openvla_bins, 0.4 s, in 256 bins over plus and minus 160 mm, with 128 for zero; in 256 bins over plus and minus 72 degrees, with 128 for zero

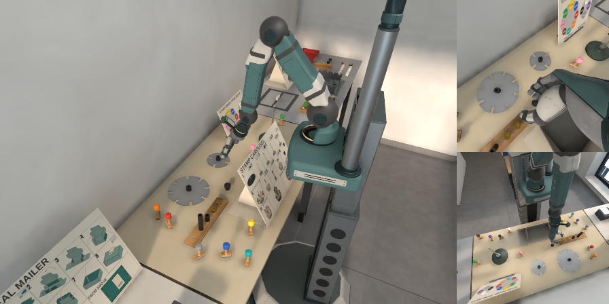R -23 18 1511, -46 88 9, 4 -7 100, 37, tips 15 21 124, 24 73 126, 6 73 125. Base. Camera 1139, 1 -79 -61

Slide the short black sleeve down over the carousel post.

94 206 98 112 168 104 100 128 128 128 128 128 128 128 128 128 128 128 128
